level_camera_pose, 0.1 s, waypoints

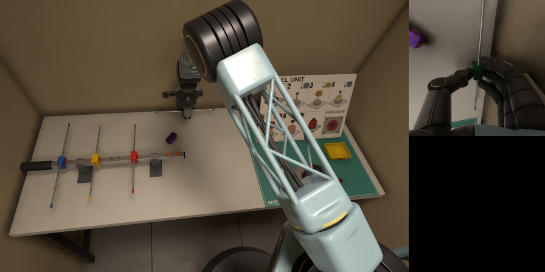R -16 878 766, -3 98 19, -13 -19 97, 17, tips 0 -18 174, 30 14 176, 0 23 178, -30 14 176. Base. Camera 929, 6 81 58, 100 -8 0
R496720442497598519487481597017t500500500i500500500m500500500r500500500 B500500500

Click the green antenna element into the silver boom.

R496717441497598519486481597002t500509497i500497499m500487496r500497499
